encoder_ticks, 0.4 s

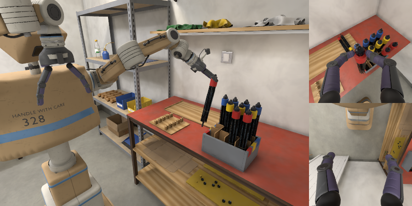R joints 154 -18 -137 56 69 97 -156, 283 32 1270, 0 0 -100, 0 100 0, 126, tips 0 -74 146, 0 74 147. L joints 118 -3 80 88 60 -2 -37, 438 684 1215, 42 64 -65, 84 -55 0, 25, tips 0 20 145, 0 -22 146. Torso joints 516. Base. Camera 868 -103 1447, -69 61 -39, 67 74 -4
3798,1843,487,2683,2829,3149,273,126,0,-74,146,0,74,147,3389,2017,2959,3045,2730,2029,1622,25,0,20,145,0,-22,146,516,0,0,2048

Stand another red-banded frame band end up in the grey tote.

3798,1843,487,2683,2829,3148,273,126,0,-74,146,0,74,147,3366,1979,2976,3105,2702,1841,1539,10,0,-5,133,0,16,126,516,0,0,2048
